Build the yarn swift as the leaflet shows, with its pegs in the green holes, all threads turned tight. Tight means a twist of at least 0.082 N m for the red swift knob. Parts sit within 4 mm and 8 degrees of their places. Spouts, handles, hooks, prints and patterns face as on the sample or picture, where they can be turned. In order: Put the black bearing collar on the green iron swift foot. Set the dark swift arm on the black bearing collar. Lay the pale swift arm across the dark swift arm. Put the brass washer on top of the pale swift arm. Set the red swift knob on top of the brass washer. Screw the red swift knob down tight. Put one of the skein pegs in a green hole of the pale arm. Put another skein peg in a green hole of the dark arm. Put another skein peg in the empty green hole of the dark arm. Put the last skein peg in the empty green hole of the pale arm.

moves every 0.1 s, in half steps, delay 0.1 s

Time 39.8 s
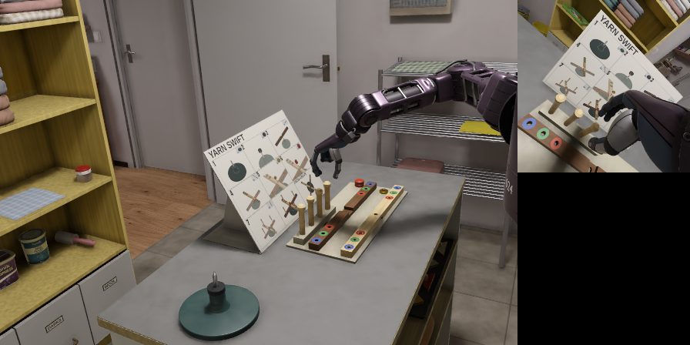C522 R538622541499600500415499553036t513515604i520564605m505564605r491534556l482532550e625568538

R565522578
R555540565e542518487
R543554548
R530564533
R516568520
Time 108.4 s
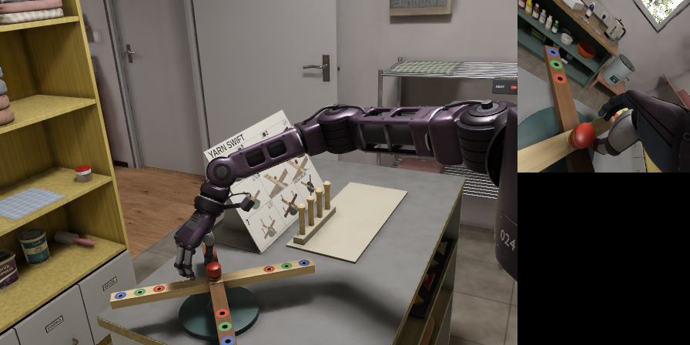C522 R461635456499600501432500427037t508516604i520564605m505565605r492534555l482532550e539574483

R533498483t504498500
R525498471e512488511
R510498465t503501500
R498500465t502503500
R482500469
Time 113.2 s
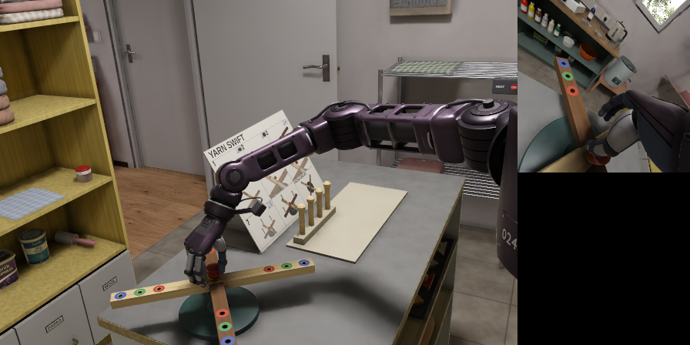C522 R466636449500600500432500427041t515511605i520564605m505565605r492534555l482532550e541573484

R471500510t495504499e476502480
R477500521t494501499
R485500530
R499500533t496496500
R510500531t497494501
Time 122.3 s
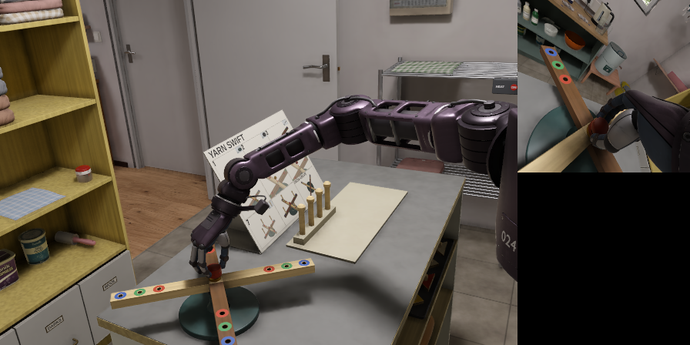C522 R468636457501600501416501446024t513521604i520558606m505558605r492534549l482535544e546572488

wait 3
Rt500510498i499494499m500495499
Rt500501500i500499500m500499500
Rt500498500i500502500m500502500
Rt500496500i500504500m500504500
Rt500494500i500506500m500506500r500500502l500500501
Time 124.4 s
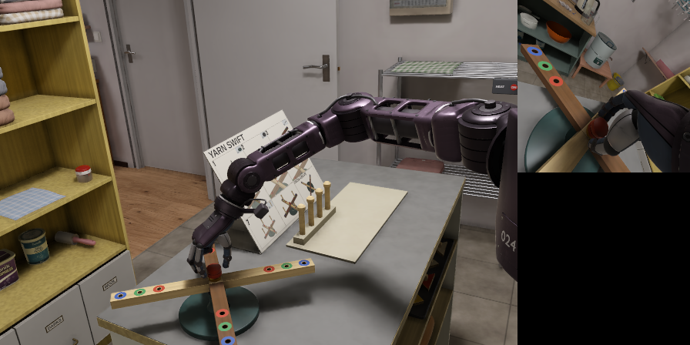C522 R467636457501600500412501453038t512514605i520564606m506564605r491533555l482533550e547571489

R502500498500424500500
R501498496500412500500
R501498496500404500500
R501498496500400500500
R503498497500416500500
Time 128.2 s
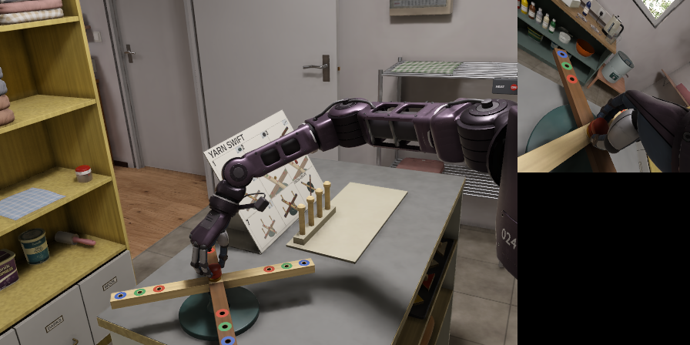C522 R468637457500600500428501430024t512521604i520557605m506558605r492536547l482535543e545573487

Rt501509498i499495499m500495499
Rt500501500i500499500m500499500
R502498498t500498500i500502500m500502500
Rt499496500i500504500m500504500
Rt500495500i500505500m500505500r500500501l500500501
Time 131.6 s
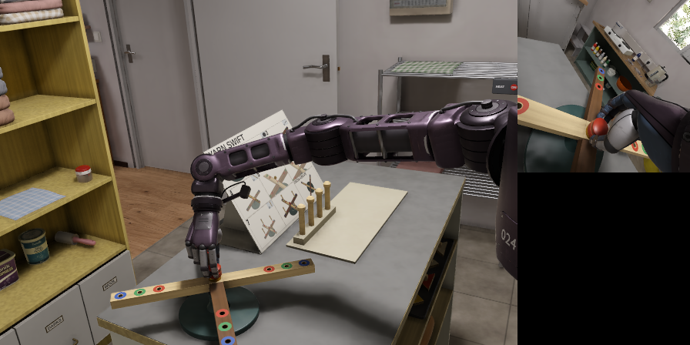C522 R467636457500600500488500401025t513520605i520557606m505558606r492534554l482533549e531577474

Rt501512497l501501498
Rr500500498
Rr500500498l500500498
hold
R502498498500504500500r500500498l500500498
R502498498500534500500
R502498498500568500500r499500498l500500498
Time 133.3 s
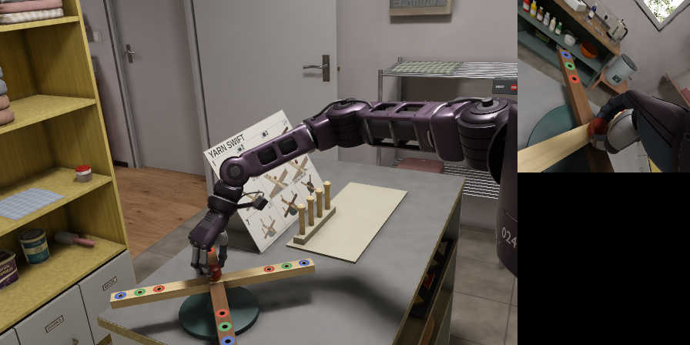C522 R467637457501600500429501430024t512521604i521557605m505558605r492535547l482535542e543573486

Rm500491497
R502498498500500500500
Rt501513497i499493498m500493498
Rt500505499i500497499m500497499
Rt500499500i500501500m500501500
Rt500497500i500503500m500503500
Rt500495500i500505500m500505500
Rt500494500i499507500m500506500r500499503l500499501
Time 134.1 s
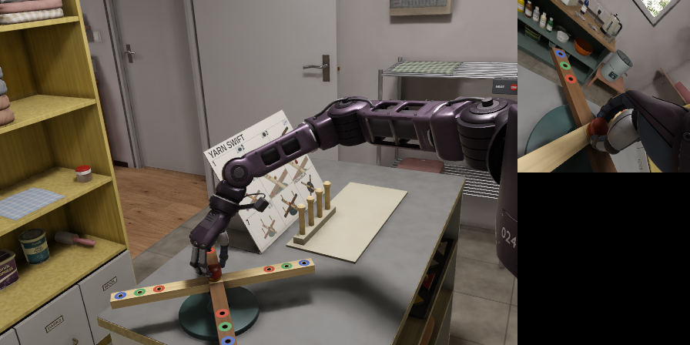C522 R467637457500600500427500432028t512519604i520559605m505559606r491536547l482535542e545572487

R500498498t500496500i500505500l500498504
Ri500502500r501498504l500499503
Rr500499504l501499505
Rr500499504
Rm500499500r500500504l501499503
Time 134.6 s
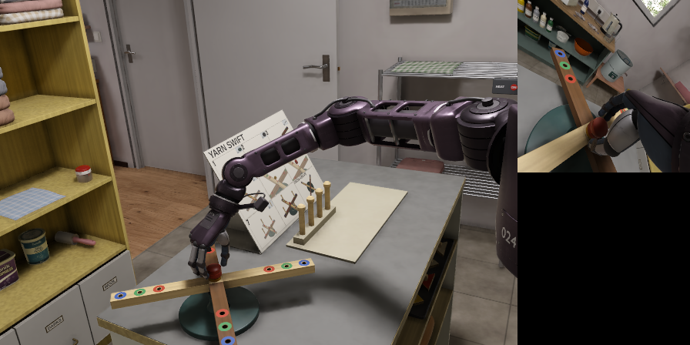C522 R467636457500600500427500432039t512514604i520565605m505565606r492534552l482534546e544572487

Rr500500502
Rl500500501
Rl500500501
hold
R503498497
R503498497500484500500
R502500498500448498500
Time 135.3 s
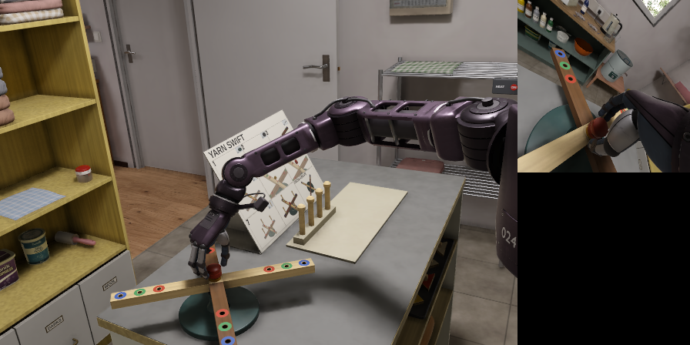C522 R467636457500600500427500432039t512514604i520565605m505564606r492534555l482533550e544572487

R502500498500416500500
R501500496500402500500
R501498496500416502500
R501498496500450500500
hold
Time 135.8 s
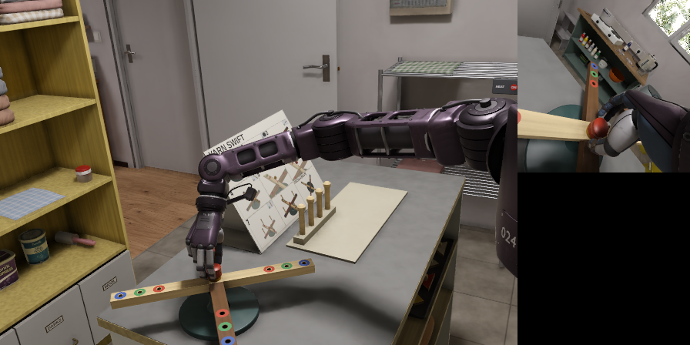C522 R467637457500600500478500402039t512514604i520565605m505564606r492534555l482533550e534577477

hold
hold
Rt500505500i500495500m500494500
hold
Ri500495500m500494499
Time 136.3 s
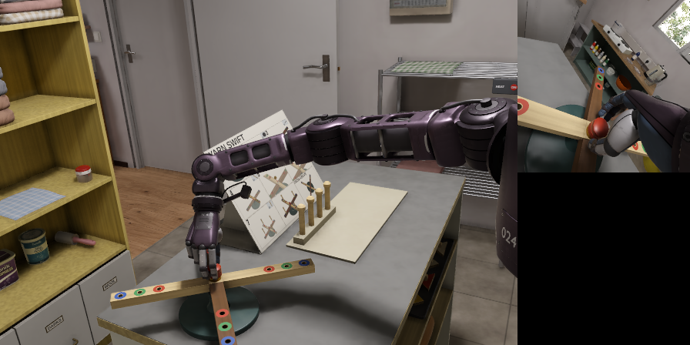C522 R467637457500600500486500401037t512514604i520564605m505563606r492534555l482533550e531577474

Rt500504500i500495500m500494499
Rt500504500i500495500m500494500
Rt500499500i500494500m501500500
Rt500503499i499498499m500498499
Rt501511498i499496499m500495498r500500499l500500499
Rt501514497i499495498m500493497r500500497l500500498
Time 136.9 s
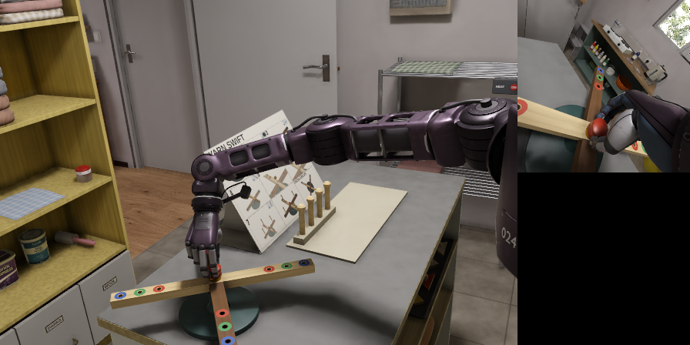C522 R467636457501600501486501401027t512518604i520557606m505558605r492534555l482533550e531577474

Rl501500498
Ri499493498m500492497l501500498
Rr500500498l501501498
Rr500500498
hold
R502498498500518500500r500500498l500500498
R502498498500554500500e543484548
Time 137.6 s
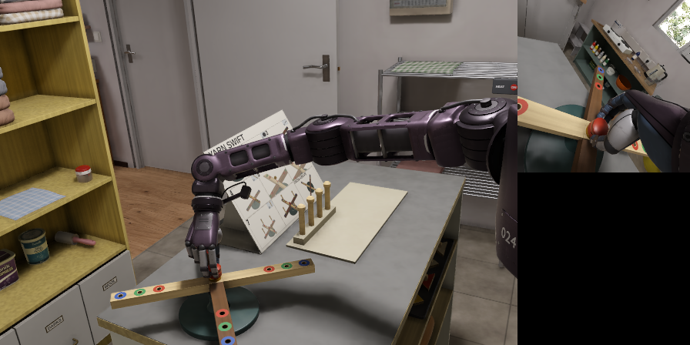C522 R467637457501600501485501401025t513520604i520557605m506557605r492534551l483534546e531577474

R504496499500568502500
R504496499498546502500t501514497r500501498l500501498
R502496498498518502500t502515496i499492498m499492497
Rt503517496i499491498m499490497
Rt502515496i499492498m499491497r500501499l500501499
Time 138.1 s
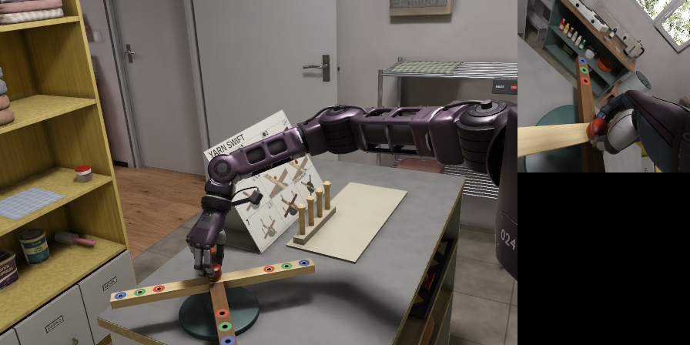C522 R467637457500600500453500412025t512520604i521557605m505557605r492534548l482534543e539575483

R502498498500504500500t502512498i499494499m500493498
R502498498502536498500t502512497
R502498500502568498500r499501499
R504498499500562502500t501513497
Rt501514497i498492498m500492497
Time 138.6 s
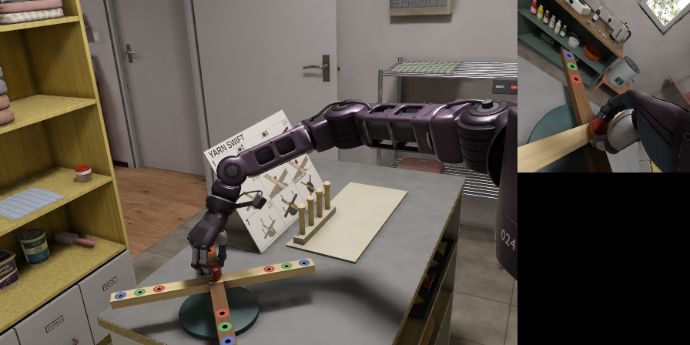C522 R467637457501600501431501428025t513520604i521557606m505557606r491536547l482535543e543573486

R502498498t503516496m500490496
Rt504517495i498491497
Rm499489496
Rt502510498i499495499m499494498
Rt500501500i500499500m500499500
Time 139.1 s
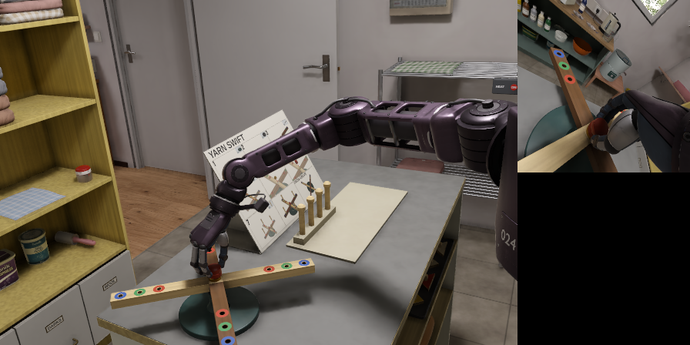C522 R467637457500600500426500433024t512520604i520556605m505557605r491536547l482535543e545572487

Rt500498500i500502500m501502500
Rt500496500i500504500m501504500
Rt500493500i500509500m500507500r500500501l500500501
Rt501494500i499508500r500499503l500499503
Rt501497500i499504500r500498506l501497504
Rt501500500m500501499r500500504l500499503
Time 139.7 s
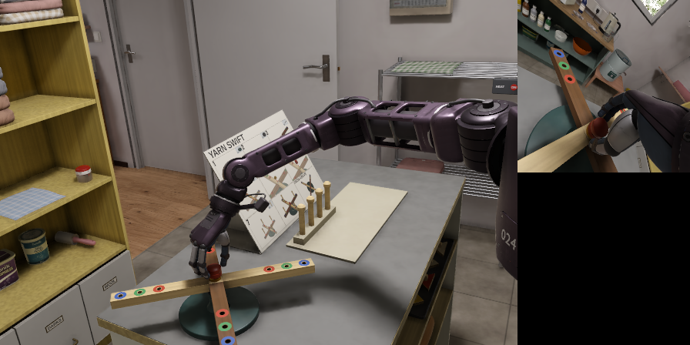C522 R467636457500600500426500433039t511514604i520565606m506564606r491536548l481535544e545572487

Ri500499500r500500502
Rr500500502l500500501
Rl501500502
hold
Rr500500502
Rl500500501
Rl500500501
R502498498500498500500r500500501
R502498498500476500500
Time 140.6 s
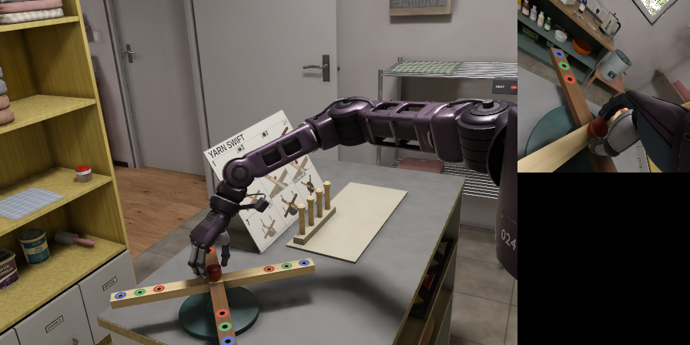C522 R467636457500600500426500433039t512513604i520565606m506565605r491534555l482533549e545572487

R502498498500450500500
R500500498500432500500
R500500498500428500500
R501500496500428500500
R503498497500430500500e441510442
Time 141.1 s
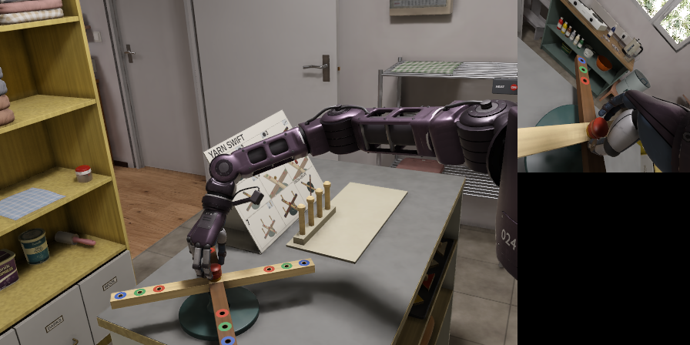C522 R467637457500600500457500410039t512513604i520565606m506565605r491534555l482533549e539576482

R503498497500452500500
hold
R502498498502494500500
hold
R502498498
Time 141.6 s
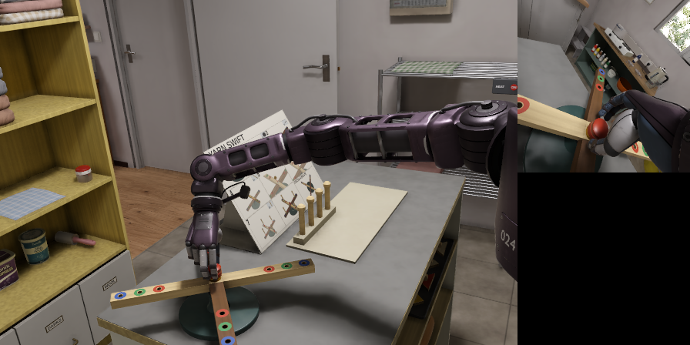C522 R467636457500600500489500401039t512513604i520565606m506565605r491534555l482533549e531577474

Rt500505500i500494500m500495500l501499501
R502498498
Rt500505500i500494500
Rt500504500i500494500m500496500
Rt500504500i500494500m500496500
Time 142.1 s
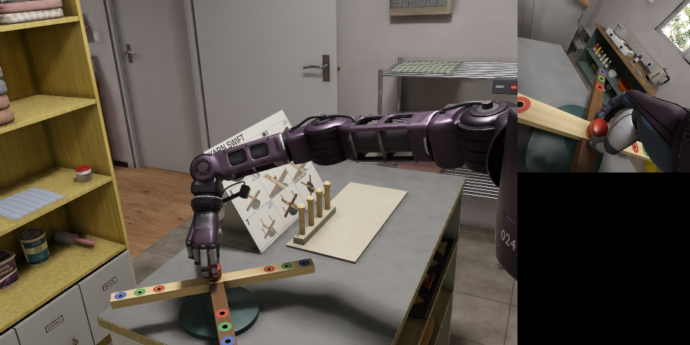C522 R467636457500600500490500401030t512518604i520559606m505561605r491534555l482533550e531577474

Rt500499500i500498499m500496500
Rt500502500i500497499m500499500
Rt501510498i499494498m500497499r500500499l500500499
Rt502518496i499491498m499494498r500500497l500500498
Rt502519494i499490497m499493497
Rt501519495i499489497m500492497l501500498
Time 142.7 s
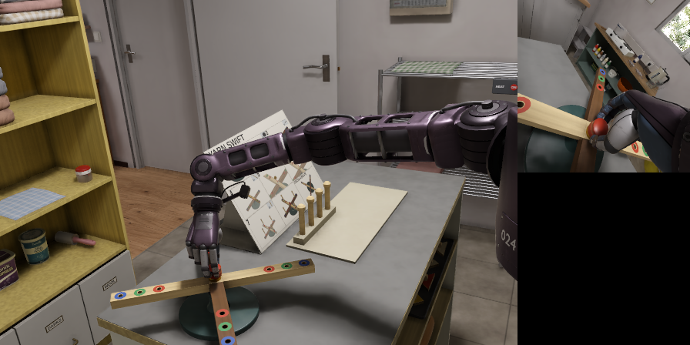C522 R467636457500600500490500401025t513520604i520556605m505558605r491534554l482533549e531577474

Rt501518495r500500498l501501498
Ri498489497m500492497r500500498
Rr500500498l500500498
hold
R502498498500504500500r500500498l500500498
R500498498500536500500
R502498498500568500500
R502496498500562502500r500501498l500501498
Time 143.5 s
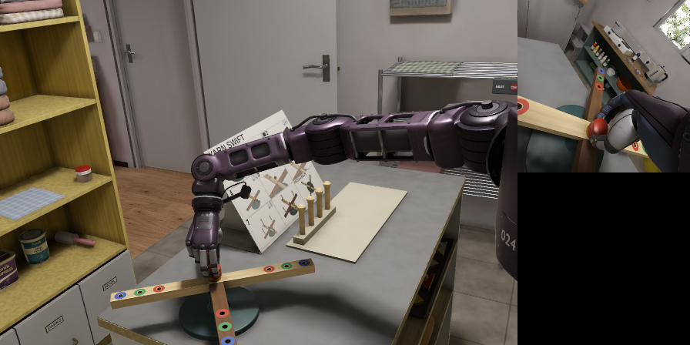C522 R467637457501600500482501402024t512520604i521556605m505557605r492534550l482533545e532577476

hold
Rt506517495m500491497
hold
hold
R500498500500524500500t506518495r500501499l500501500
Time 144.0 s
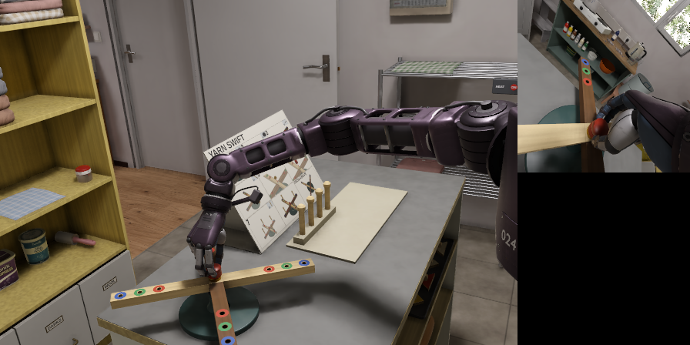C522 R468636457500600500456500410024t510520604i521555605m506558605r492535548l482534543e539575482

R500498500500544500500
R502498500500538500500
hold
R500498500t508518495
R500498500502502500500
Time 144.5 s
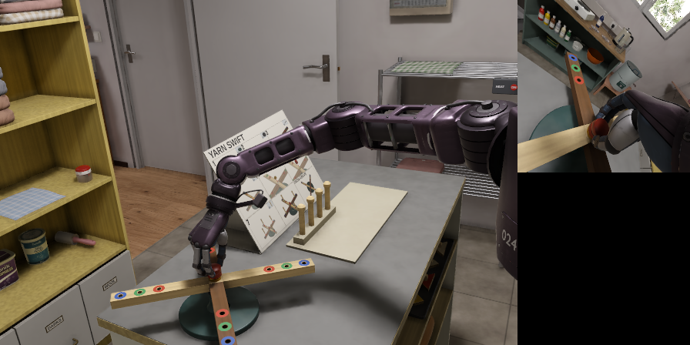C522 R468636457500600500439500421024t509521604i521555605m506558605r492536547l482535543e543574485

hold
Rt509518495
hold
R500498500500514500500
R500498500500536500500t510518495e512482511
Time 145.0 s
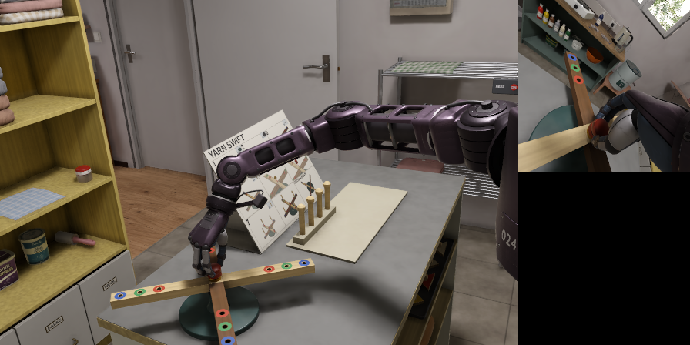C522 R468636457500600500439500421024t510521604i521555605m506558605r492536547l482535543e543574486

R500498500500542500500
hold
R497498503502510500500t504516495m499489496
Rt499514496
hold
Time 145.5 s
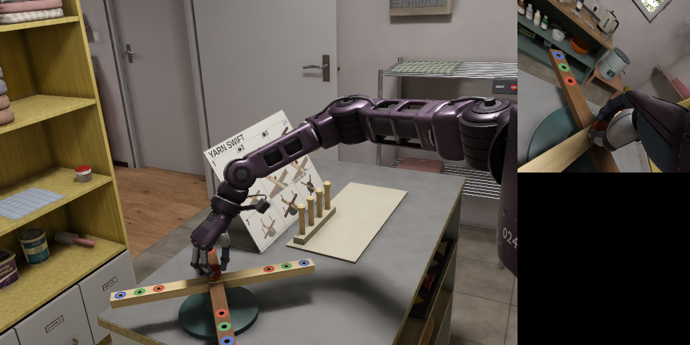C522 R468636456501600500424500435019t520524604i521553605m506558605r492536547l482535543e545571487

Rt496513496
Rt497510497i498495498m500492497
Rt499503499i499498499m500497499
Rt501499500i500501500m500501500
Rt501497500i501503500m500503500
Rt500495500i500505500m500505500
Rt496492501i500510500m500507500r500500503l501498502
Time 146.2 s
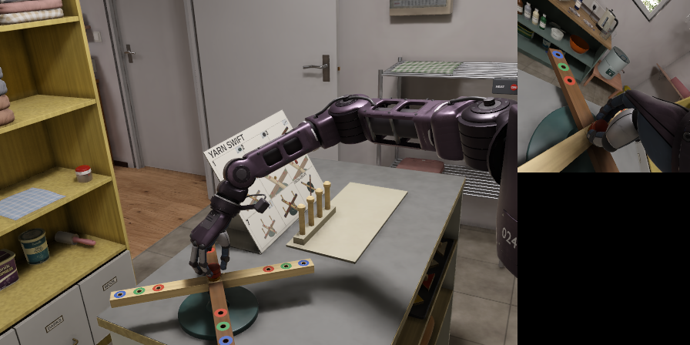C522 R467636457501600500423500436024t520522604i521556605m506561605r492536547l482535543e545571487

R502500498t494493501i499510500m500504500r500499503l500499502
Rt494496500i499507500m500501500r500498506l500498505
Ri499501500m500498500r500499503l500500503
Rt498500500r500500503l500500502
Rr500500502l500500501
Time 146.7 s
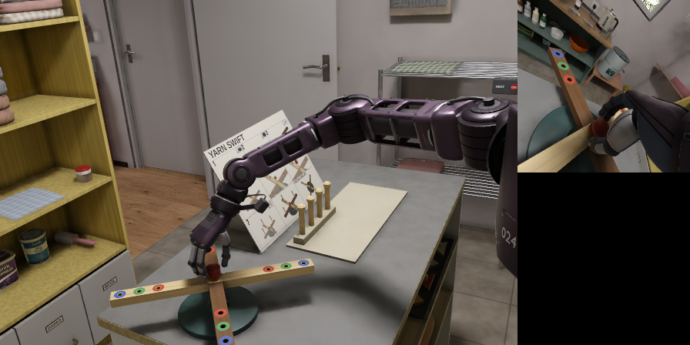C522 R467636457501600500423501436037t514515604i520565605m506564605r492534552l482533547e545571487

Ri500499500r500499502l500500501
Rt499500500r500499502l501499503
hold
R500498500
R500498502
R500498502500486500500
R500498500500460500500
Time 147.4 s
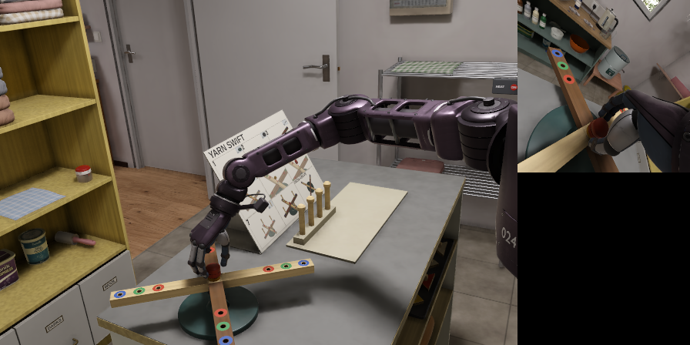C522 R467636457501600500424501435037t513515604i520564605m506564605r492533555l482532550e545571487

R500500498500438500500
R501500496500428500500
R501498496500426500500
R503498497500428500500
R503498497500442500500
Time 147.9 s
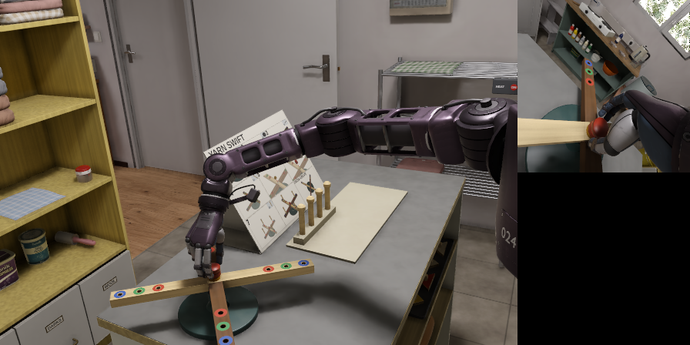C522 R467636457501600500466501406037t513515604i520564605m506564605r492533555l482532550e537575481

R503498497500468500500
R502498498500490500500
hold
hold
Rt500505500i500496500m500495500
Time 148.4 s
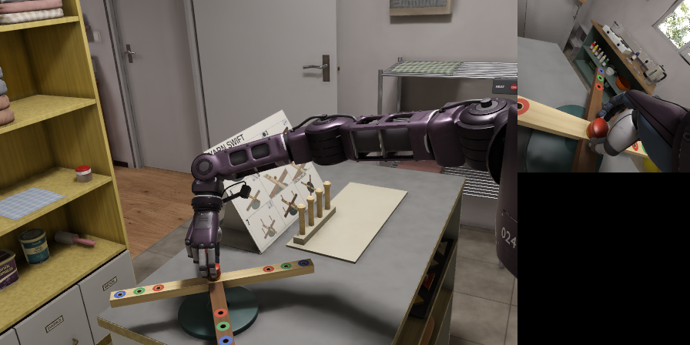C522 R467636457500600500486500401037t513515604i520564605m506564605r492533555l482532550e531577474

hold
Ri500496500m500495500
Rt500504500i500496500m500495500
Rt500499500i500496500m499500500
Ri500496500
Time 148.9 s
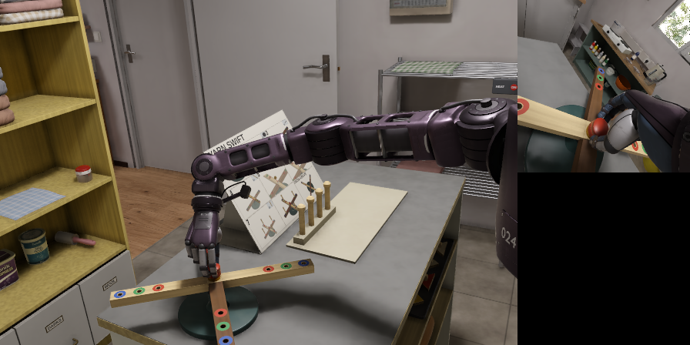C522 R467636457500600500486500401028t513519605i520559605m506559606r492533555l482532550e531577474

R502498498t500501500i500501500m500499500
Rt501508499i500498500m500496499l500500499
Rt501512498i499496499m500494498r500500498l500500498
Rt500509498i500496499l501500498
Rt500509498i499496499m500494498r500500497l501500498
Rt500511497i499495499l501500498
Rt501512497m500493498r500500498l500500498
Rt501513497i500494499r500500498l500500498
Rm500492498r500500498l500500498
Rt501513497r500500498
R502498498500520500500t501514496i499494498r500500498l500501498
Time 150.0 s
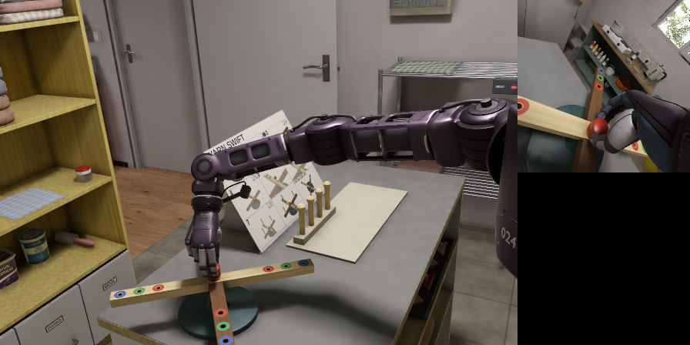C522 R467636457501600500486500401025t513520604i520557605m505558605r492533550l483533546e531577474

R502498498502558500500r500501498e544484553
R502498498500568502500t501515496i499494498
R504496499498544502500t503517496i498493498m500491497l500501499
Rt506518495i498493498m499490496r499501499
R500498498t508517496m499489496
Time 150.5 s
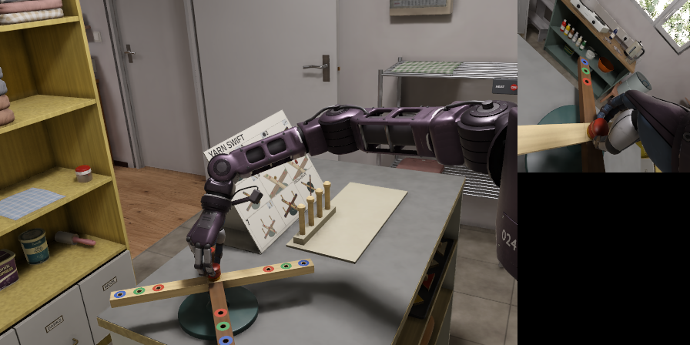C522 R467636457500600500454500411024t508521604i520557605m506559606r492534548l482534544e539575482

Rt509517495l500501499
Rt507513497i499494499m500492497
Rt502505499i500498499m500497499
Rt499499500i500501500m500501500l500499501
Rt499497500i500503500m500503500
Rt500495500i500505500m500505500
Rt503494500i499507500m500505500r500500503l500500501
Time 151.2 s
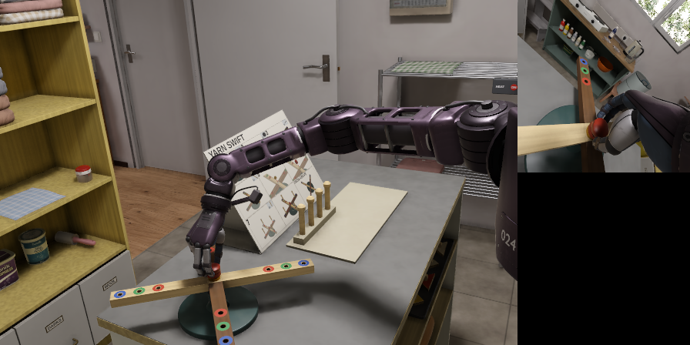C522 R467636457500600500453500412029t507519604i521559605m505561606r491535548l482534544e539575483

Rt504496500i499504500r500499503l501499504
Rm500501499r500499506
Rt502500500
Rm500499500
Rt501500500r500500502l500500501
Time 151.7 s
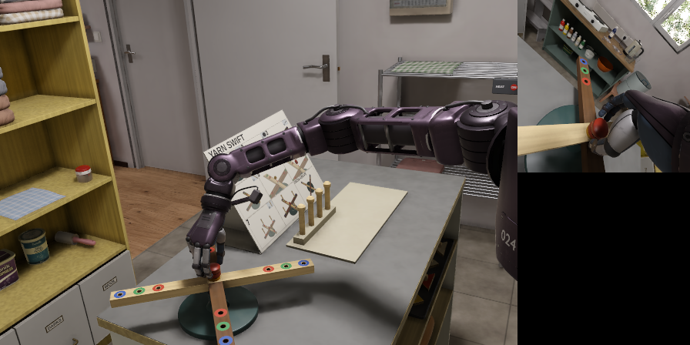C522 R467636457500600500453500412038t511514604i520564605m505564605r491533554l482533548e539575483

Rl500500501
Rl500500501
Rr500500501l500500501
R502488498t501503500m500498499l500500501
R504468501502502500500t501510499i500496500m500495499r500501499
R516454518502510500500t501504500i500499500m500498499r500501500
R539454547500524500500t501511499i500494500m500494499r500500498l501500499
R558464572500534500500t500497501i500500501m500501501r500500501l501500501
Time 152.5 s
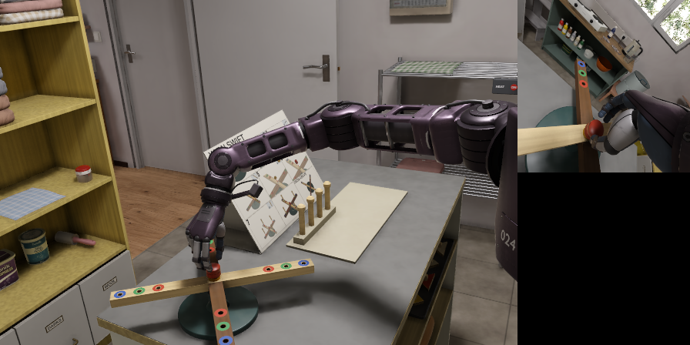C522 R468632458500600501451501413028t513520604i520562605m505560605r491534555l482533549e541572485

R567476585500540500500
R569484587500542500500t499494501l500500501
R569490587500544500500
R567492585500544500500
R567492585500542500500
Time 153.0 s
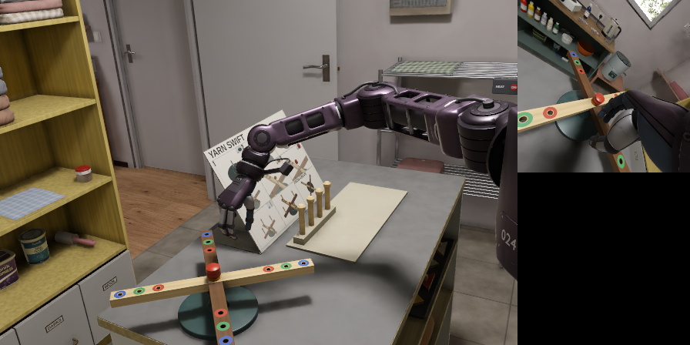C522 R483626478500600500426500433031t513518605i520561606m505561605r491534556l482533550e563567497

R567492587500542500500
R567492587500542500500
R567492587500542500500
R567492587500542500500e569488505
R563494584500542500500e559488501
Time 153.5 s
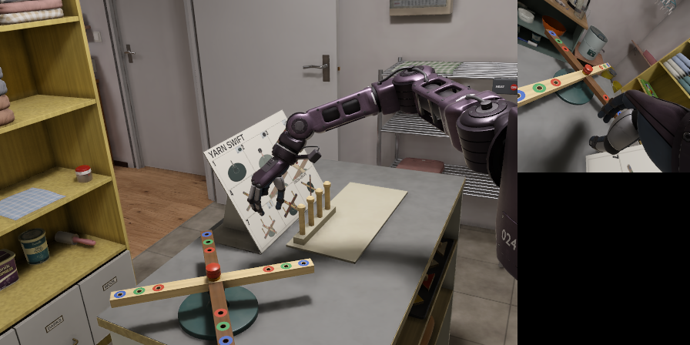C522 R499624500500600500407500464031t513518605i520561606m505561605r491534556l482533550e583561501

R562498581500540500500e551490499
R559504577502538500500
R554512569502534500500
R543522555500528498500
R527534535500518498500
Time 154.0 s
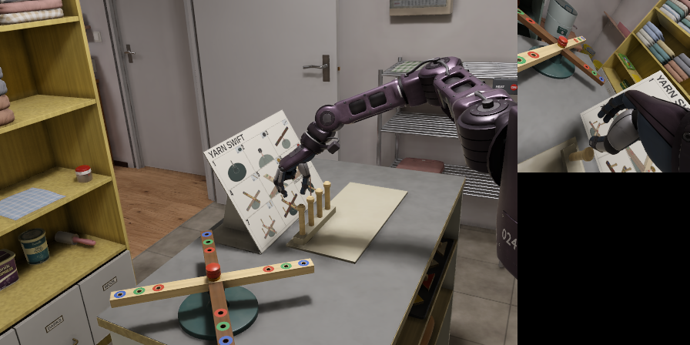C522 R514625520499600500400499496031t513518605i520561606m505561605r491534556l482533550e596558500

R512534519500510500500
R503524505
R500510498
R499502496
hold
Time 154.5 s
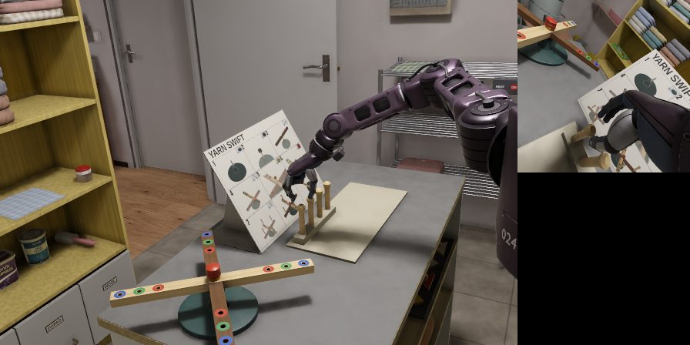C522 R518631525500600500400500505031t513518605i520561606m505561605r491534556l482533550e596559500

hold
hold
hold
R497500495
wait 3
R499512496
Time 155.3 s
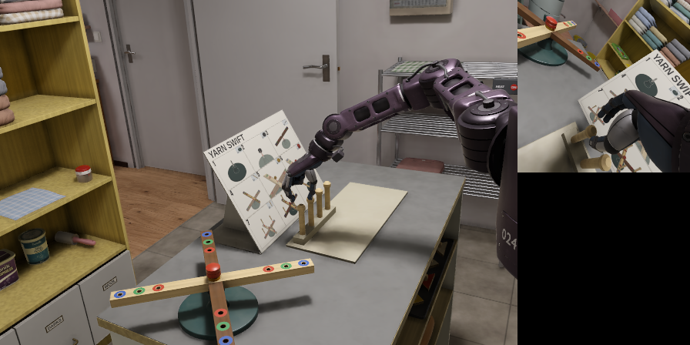C522 R518631525500600500400500505031t513518605i520561606m505561605r491534556l482533550e596559500

R497528495502500498500
R497540495
R497544497
R498542498
R500536498
